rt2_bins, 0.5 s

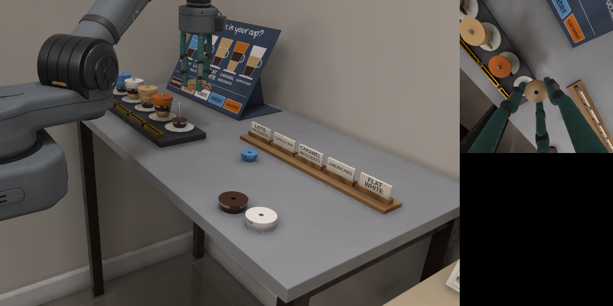R 611 281 140, 1 1 -100, 99 17 1, 48. Base. Camera -19 -727 444, 55 74 -39, 81 -58 5

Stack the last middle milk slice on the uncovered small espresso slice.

0 108 125 128 128 129 58 179 128 128 128
